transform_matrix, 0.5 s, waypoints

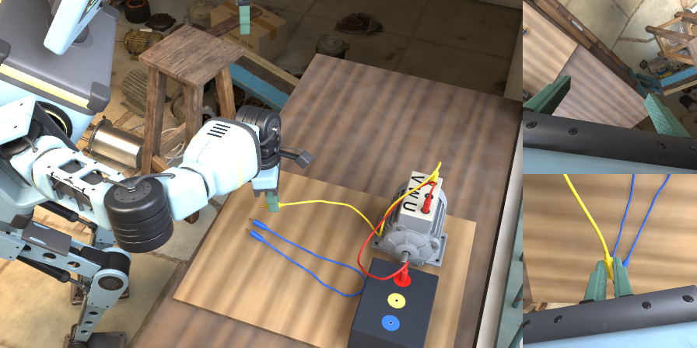R 550 -286 103, 15 -9 -98, -19 -98 6, 11. L 517 67 345, 0 0 -100, 0 100 0, 110. Base. Camera 437 -1160 1096, 7 69 -72, 99 -10 0
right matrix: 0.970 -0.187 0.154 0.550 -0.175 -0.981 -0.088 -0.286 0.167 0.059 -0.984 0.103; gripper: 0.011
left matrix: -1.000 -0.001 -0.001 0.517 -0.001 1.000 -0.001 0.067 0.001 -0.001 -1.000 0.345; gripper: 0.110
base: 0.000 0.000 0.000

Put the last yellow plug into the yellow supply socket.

right matrix: 0.820 0.012 0.572 0.581 0.224 -0.927 -0.302 -0.364 0.526 0.376 -0.763 0.190; gripper: 0.000
left matrix: -1.000 -0.001 0.000 0.517 -0.001 1.000 -0.001 0.067 0.000 -0.001 -1.000 0.345
